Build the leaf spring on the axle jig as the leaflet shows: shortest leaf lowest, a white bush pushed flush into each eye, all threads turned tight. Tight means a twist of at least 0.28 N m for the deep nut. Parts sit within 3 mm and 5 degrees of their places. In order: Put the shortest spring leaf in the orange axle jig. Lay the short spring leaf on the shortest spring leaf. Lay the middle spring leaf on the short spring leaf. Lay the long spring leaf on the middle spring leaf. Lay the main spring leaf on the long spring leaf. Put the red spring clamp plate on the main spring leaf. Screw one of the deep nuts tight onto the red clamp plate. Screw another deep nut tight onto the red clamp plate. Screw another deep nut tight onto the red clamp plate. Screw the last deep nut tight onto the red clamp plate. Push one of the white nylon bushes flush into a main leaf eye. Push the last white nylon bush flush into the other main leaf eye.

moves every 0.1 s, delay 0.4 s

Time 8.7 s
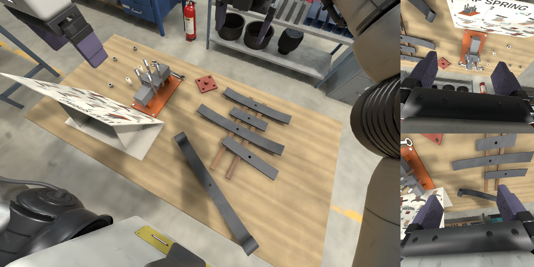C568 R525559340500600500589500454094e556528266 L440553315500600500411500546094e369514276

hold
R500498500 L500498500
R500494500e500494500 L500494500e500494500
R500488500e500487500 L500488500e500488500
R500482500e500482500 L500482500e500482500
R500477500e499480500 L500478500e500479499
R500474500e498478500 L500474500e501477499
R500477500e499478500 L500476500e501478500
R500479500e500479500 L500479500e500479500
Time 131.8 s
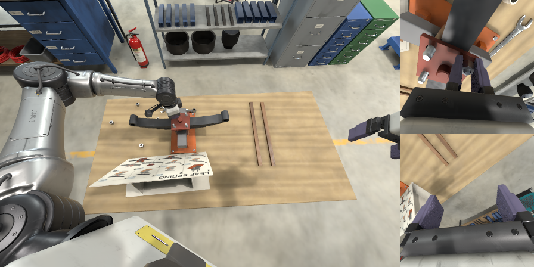C568 R617593280500600500589500454094e629544199 L469656337500600500474500597018e394582319

L500500500500555501500e502494502
L500500500500555501500
L500500500500554501500
L500500500500554501500e503495502
L500500500500554501500
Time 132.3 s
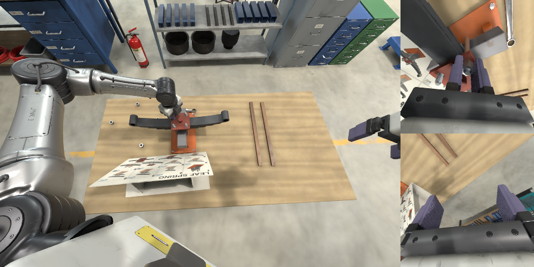C568 R617593280500600500589500454094e629544199 L469656337500600500567500574018e395580320

L500500500500555500500
L500500500500555500500e503494502
L500500500500555500500
L500500500500554500500
L500500500500553500500
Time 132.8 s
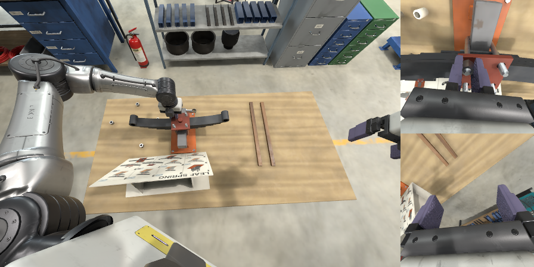C568 R617593280500600500589500454094e629544199 L469656337500600500596500474018e396577321

L500500500500537500500
hold
L500500500500503500500
hold
hold
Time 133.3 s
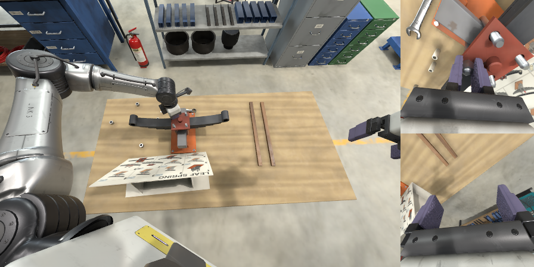C568 R617593280500600500589500454094e629544199 L469656337500600500542500409018e397575321

L500500500500500500510
L500500500500500500508
hold
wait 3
L500500500500498500500
L500500500500482500500
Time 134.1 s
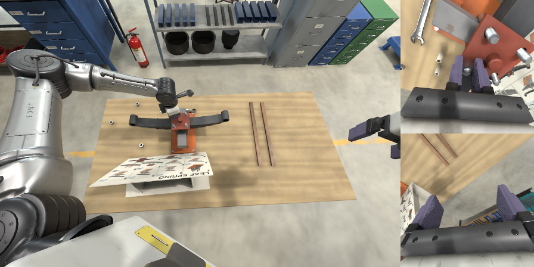C568 R617593280500600500589500454094e629544199 L469656337500600500536500407018e397575321

L500500500500461500500e500501500
L500500500500448500500
L500500500501445500500
L500500500501445500500
L500500500500445500500e501502500
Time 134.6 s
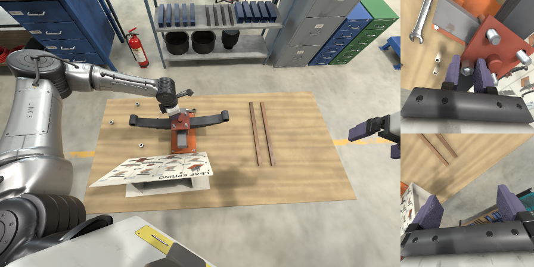C568 R617593280500600500589500454094e629544199 L469656337500600500546500411026e396575321

L500500500500445500500
L500500501500445500500
L500500500500445500500
L500500500500445500500e499503499
L500500500500446500500
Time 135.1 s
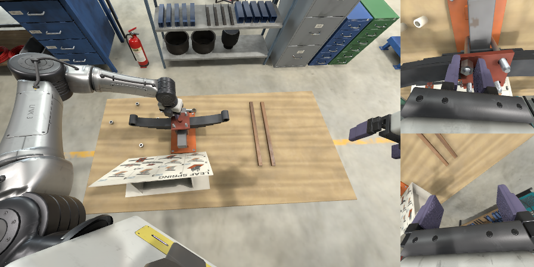C568 R617593280500600500589500454094e629544199 L469656337500600500599500488026e396577321

L500500500500446500500
L500500500500445500500
L500500500501445500500e499504499
L500500500501445500500
L500500500500445500500e498502499
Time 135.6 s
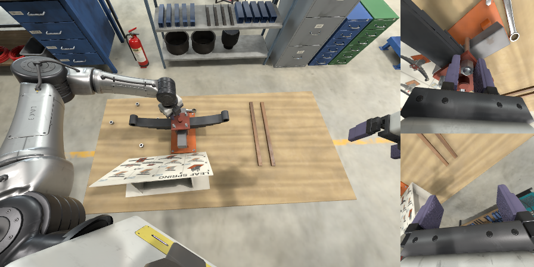C568 R617593280500600500589500454094e629544199 L469656337499600500563500578026e395579320

L499500500500445499500
L500500500500445500500
L500500500500445500500
L501500500500445500500e499503499
L500500500501445500500
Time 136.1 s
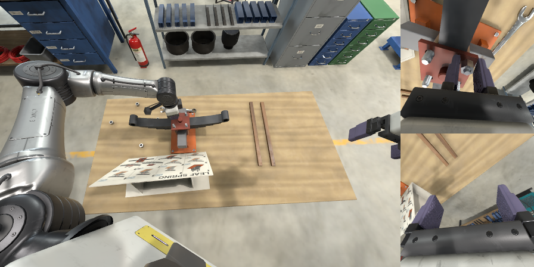C568 R617593280500600500589500454094e629544199 L469656337499600500468500595026e395581319

L500500500501445500500
L500501499500445499500e499503499
L500500500500445499500
L500499500500445500500
L500500500500447500500
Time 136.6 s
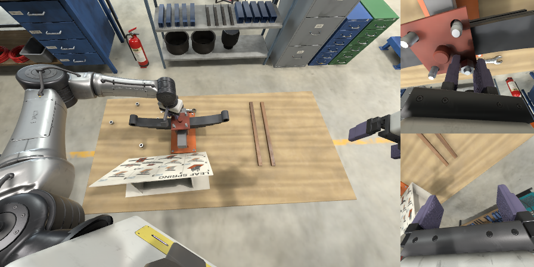C568 R617593280500600500589500454094e629544199 L469656337499600501401499514026e394585318

L500501500500464500500
L500500500500484500500
hold
hold
L500500500500501500474
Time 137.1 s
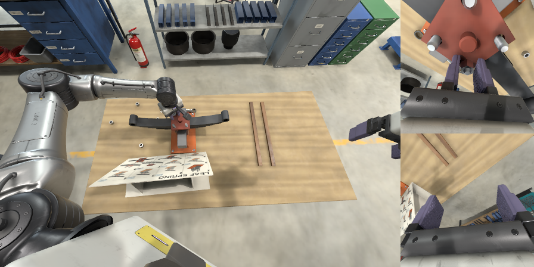C568 R617593280500600500589500454094e629544199 L469656337500600500428500431026e393586318

hold
hold
hold
hold
hold
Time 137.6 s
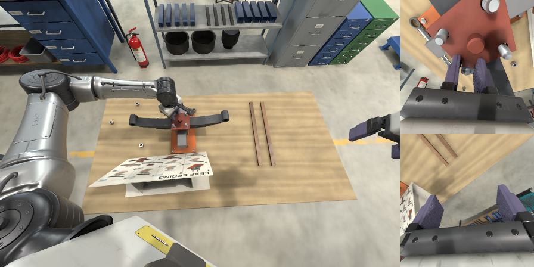C568 R617593280500600500589500454094e629544199 L469656337500600500438500422026e393587318

L500500500500501500500
L500500500500517500500e501497501
L500500500500536500500
L500500500500547500500
L500500500500550500500e501494502
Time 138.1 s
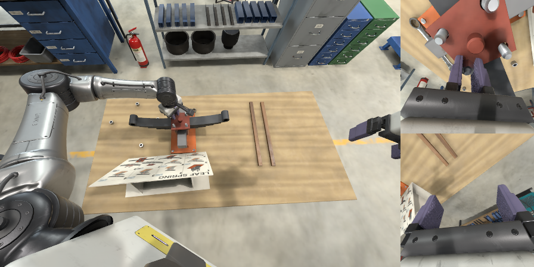C568 R617593280500600500589500454094e629544199 L469656337499600500438500422018e393587318

L500500500500551500500
L500500500500551500500
L500500500500551500500
L500500500500550500500e502494502
L500500500500550500500
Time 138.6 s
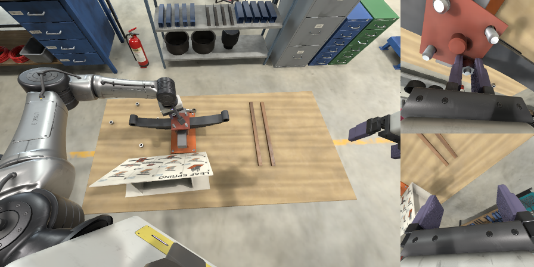C568 R617593280500600500589500454094e629544199 L469656337500600500402500482018e393584318

L500500500500550501500
L500500500500551501500
L500500500500551501500
L500500500500551501500e502494502
L500500500500550501500
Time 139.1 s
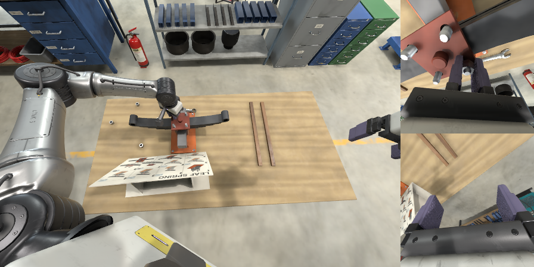C568 R617593280500600500589500454094e629544199 L469656337500600500420500560018e394582319

L500500500500550501500
L500500500500550501500
L500500500500551501500e504493503
L500500500500550501500
L500500500500544501500
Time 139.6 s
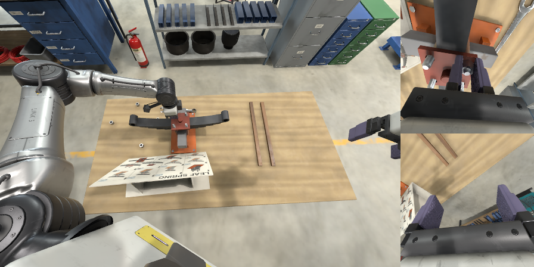C568 R617593280500600500589500454094e629544199 L469656337500600500501500600018e394581319

L500500500500536501500
L500500500500531500500
L500500500500528500500
L500500500500520500500
hold
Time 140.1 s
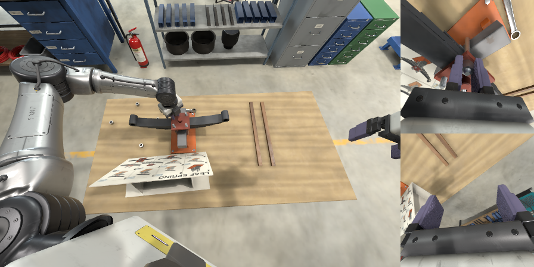C568 R617593280500600500589500454094e629544199 L469656337500600500578500563018e395578320

hold
L500500500500512500500
L500500500500524500500e504496502
L500500500500529501500
L500500500500527501500
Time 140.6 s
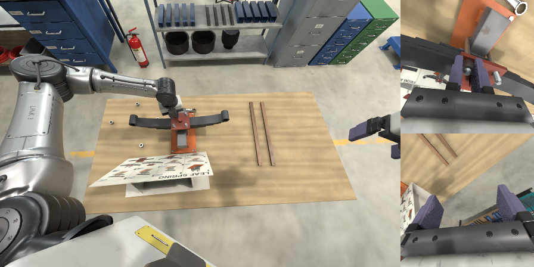C568 R617593280500600500589500454094e629544199 L469656337500600500596500529018e395578320

L500500500500518500500
hold
hold
hold
L500500500500513501500
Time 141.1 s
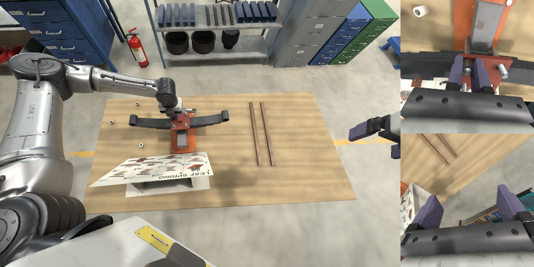C568 R617593280500600500589500454094e629544199 L469656337500600500600500494018e396577321

L500500500500525501500
L500500500500529500500
L500500500500528500500
L500500500500518501500
L500500500500508501500
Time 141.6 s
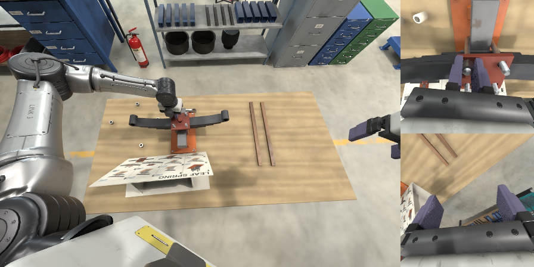C568 R617593280500600500589500454094e629544199 L469656337500600501598500482018e396577321

hold
hold
L500500500500510501500
L500500500500519501500e504496502
L500500500500523501500
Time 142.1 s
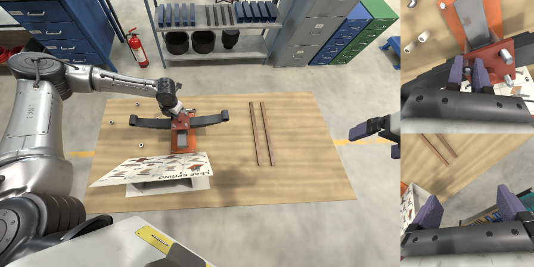C568 R617593280500600500589500454094e629544199 L469656337500600500586500449018e396576321

L500500500500522501500
L500500500500515500500
hold
hold
L500500500500502501510
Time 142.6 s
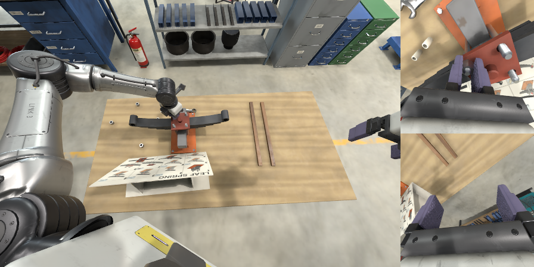C568 R617593280500600500589500454094e629544199 L469656337500600500575500433018e396575321

L500500500500502501508
hold
hold
hold
hold
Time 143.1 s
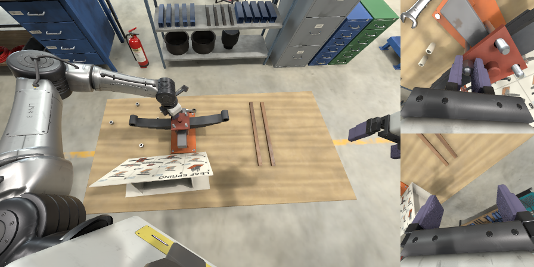C568 R617593280500600500589500454094e629544199 L469656337500600500566500425019e397575321

L500498500
L500490500
L500478500
L499465501
L496460503500497500500
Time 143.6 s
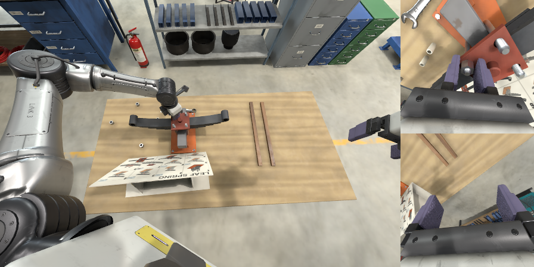C568 R617593280500600500589500454094e629544199 L469656337499600500565501424027e397575321

L484473510500485500500
L471493517500472500500e479494489
L463512522500463500500
L461522523500460500500
L462526523500459500500
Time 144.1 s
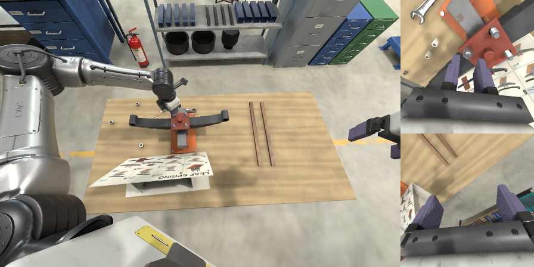C568 R617593280500600500589500454094e629544199 L468643338500600501566501425027e393570320

L462526523500459500500
L462527523500459500500
L462527523501459500500e491506493
L462526522501459500500e495506496
L462525523500459500500e497507497
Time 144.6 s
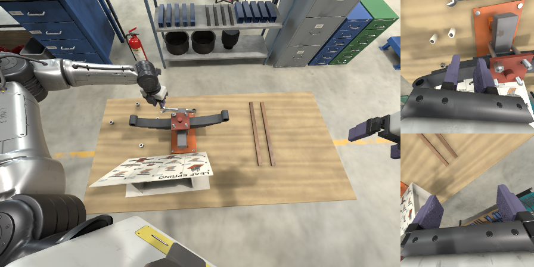C568 R617593280500600500589500454094e629544199 L448650350500600500599500487027e382573313

L462526523500459500500
L463526523501459500500
L462527522501459500500
L463526522500460500500
L464524522500461500500
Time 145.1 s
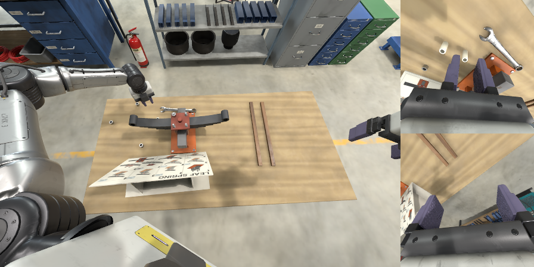C568 R617593280500600500589500454094e629544199 L430662361500600499585500553027e379576311

L468522520500464500500e513512506
L475518515500472501500e513511506
L483512512501481501500
L491506506501490500500
hold
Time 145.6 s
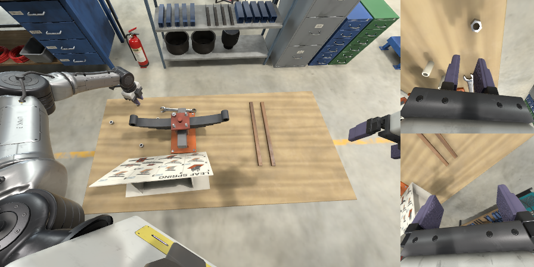C568 R617593280500600500589500454094e629544199 L410676372500600499526500597027e382583312

L500500500
hold
hold
hold
L500512499500494500505
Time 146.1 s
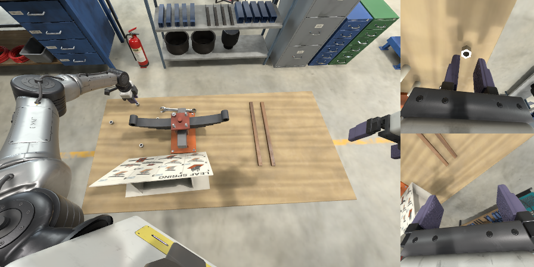C568 R617593280500600500589500454094e629544199 L402682377500600500495500600027e386587313

L501523498500489500500
L502524498499491500500
L501516499
L500512501
L499511500
L500508499
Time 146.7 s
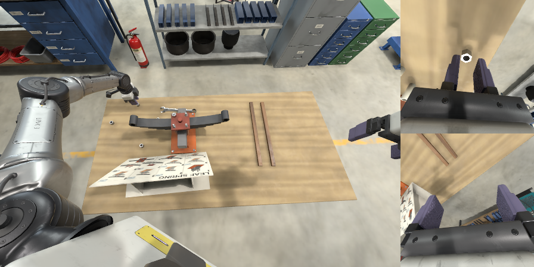C568 R617593280500600500589500454094e629544199 L402687377500600500487500599027e388591314

hold
hold
hold
L500500500500500500468
hold
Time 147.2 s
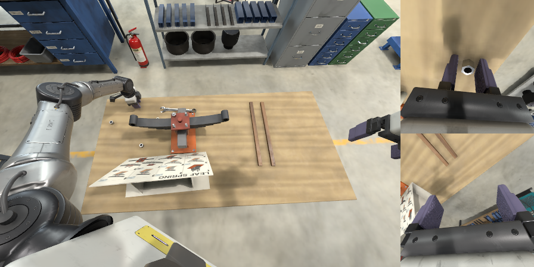C568 R617593280500600500589500454094e629544199 L402694377500600499484501599032e392596314

hold
hold
hold
hold
L500498500
L500488500
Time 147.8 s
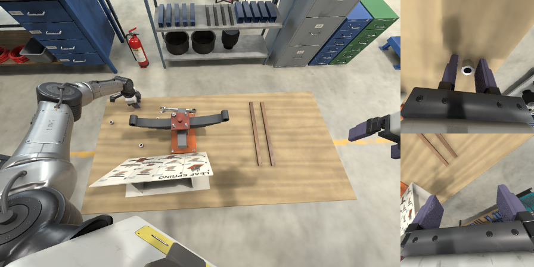C568 R617593280500600500589500454094e629544199 L402693377500600499484501599024e392596314

L501476500500499500500
L508464497500492500500e482470498
L517459491500484500500
L529462484500476500500
L537468479499470500500
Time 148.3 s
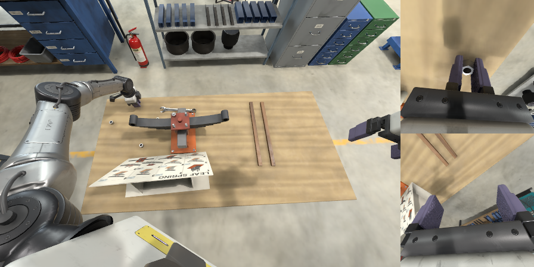C568 R617593280500600500589500454094e629544199 L402692377500600499484501599018e390594314

L541470478499467500500
L541471478500466500500
L541471478500466500500
L541472477499466499500e502487503
L542471478499466499500
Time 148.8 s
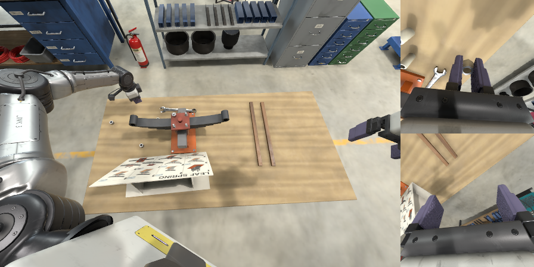C568 R617593280500600500589500454094e629544199 L415671370500600500448500585018e380578311

L542471478500466500500
L541472478500466500500
L542472477499466500500
L542473477499466500500
L542476475500466500500e518491512
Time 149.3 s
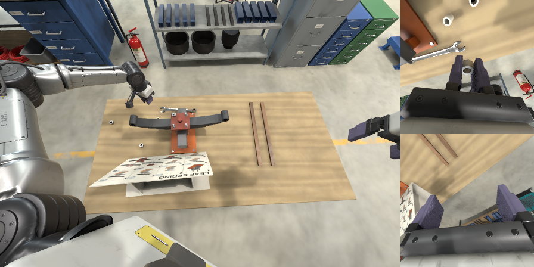C568 R617594280500600500589500454094e629544199 L435657359500600500410500545018e380573312

L542486471500466499500e522494513
L541495467500467499500e523498513
L541502465499467500500
L540505464499466500500
L537507467500468500500
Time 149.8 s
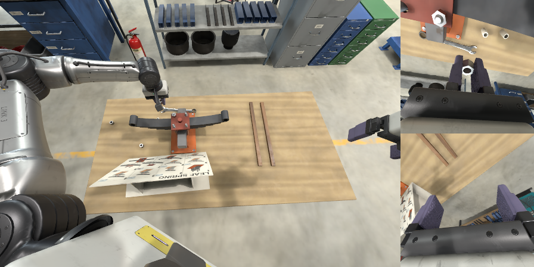C568 R617593280500600500589500454094e629544199 L457643347500600500401500484018e386569316

L532508471500473499500
L522512480500481499500
L512514489500488500500
L504510496500494500500
hold
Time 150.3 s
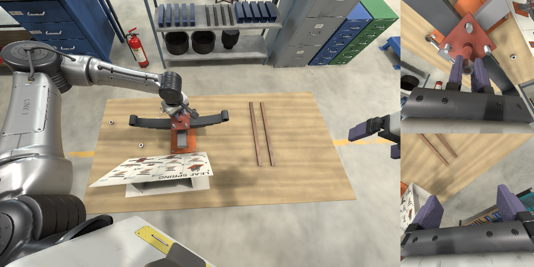C568 R617593280500600500589500454094e629544199 L478643329499600500428500431018e401571323

hold
L500500500
L500501500e503496501
L500506500e503499501
L500510500
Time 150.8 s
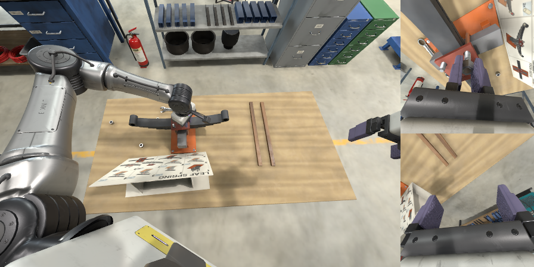C568 R617593280500600500589500454094e629544199 L484648323500600500443500418018e407575325

L500513499
L500511499
L500509500
L500507500
L500504500
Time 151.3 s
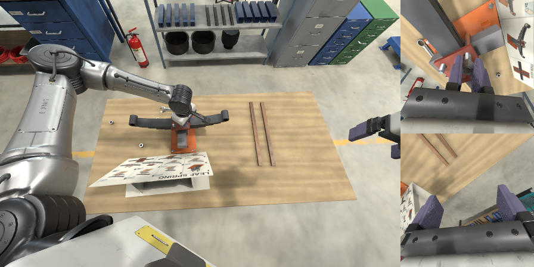C568 R617593280500600500589500454094e629544199 L484650323500600500443500418018e408575325

L500502500
hold
hold
L500503500500522500500
L500503500500545500500e502496501
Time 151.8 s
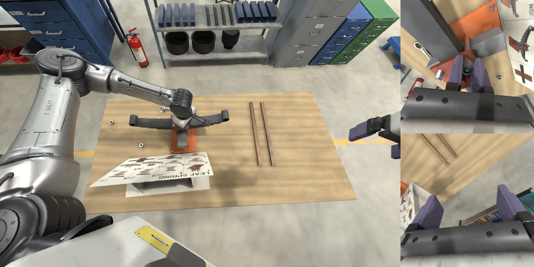C568 R617593280500600500589500454094e629544199 L484654323500600500443500418018e409577325

L500503500500555500500
L500503500500555500500e506493502
L500503500500555500500
L500503500500556500500
L500503500500556500500e506493502
L501503500500556500500
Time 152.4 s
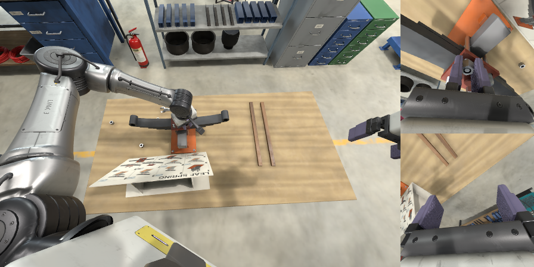C568 R617593280500600500589500454094e629544199 L484655323500600500410500456018e409576326

L501503500500556500500
L501503500500555500500
L501503500500555500500e504495501
L501503500500556500500
L501503500500556500500e507492502
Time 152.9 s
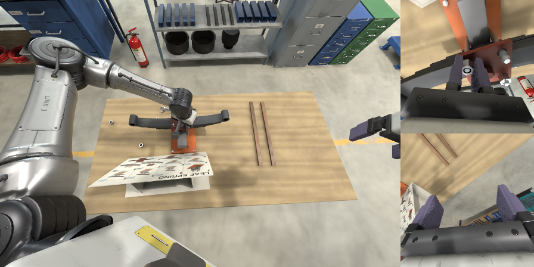C568 R617592280500600500589500454094e629544199 L484653323500600500421500561018e411571327

L501503500500556500500
L501502500500555500500
L501502500500555500500
L501502500500555500500e506493501
L501503500500556500500e502499501
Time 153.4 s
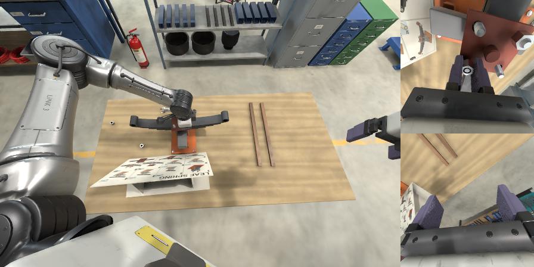C568 R617594280500600500589500454094e629544199 L484655323500600500499500600018e413569327

L501502500500556500500
L501502500500556500500
L501502500500555500500
L501502500500555500500
L500502500500555500500e497507500
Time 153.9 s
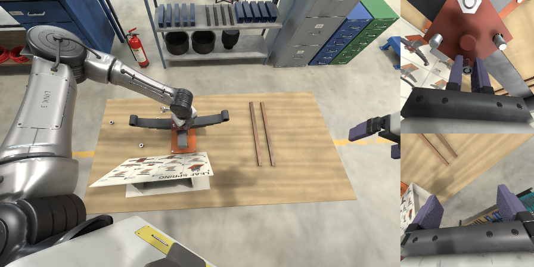C568 R617593280500600500589500454094e629544199 L484654323500600500589500545018e414566328

L500502500499556500500
L500502500499556500500
L500502500500555500500
L500502500500555500500
L500502500500552500500e506493501
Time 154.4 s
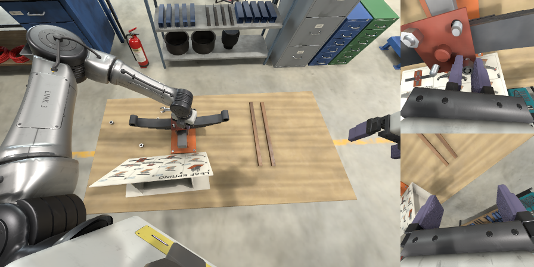C568 R617593280500600500589500454094e629544199 L484654323500600500591500458018e414566328

L500502500500533500500
L500502500500512500500
L500502500500502500500
hold
L500500500
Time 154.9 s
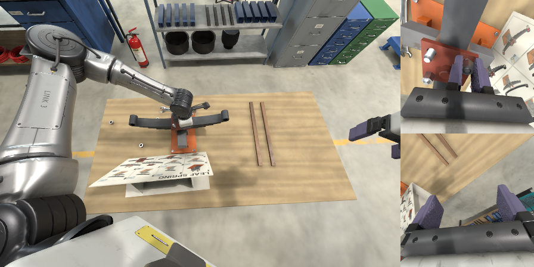C568 R617593280500600500589500454094e629544199 L484654323500600500514500401018e415565328

hold
hold
hold
L500500500500500500510
L500500500500500500508
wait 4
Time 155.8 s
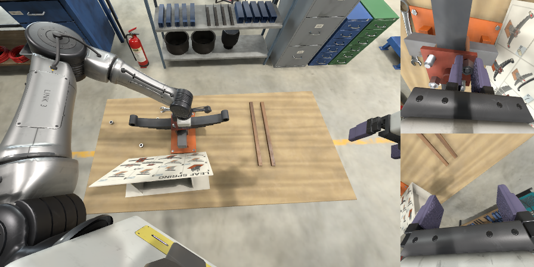C568 R617593280500600500589500454094e629544199 L484655323500600500503500400018e416564328

L500500500500498500500
L500501500500482500500
L500502500500461500500
L500502500500449500500
L500501500500445500500e497506500
L500500500500445500500
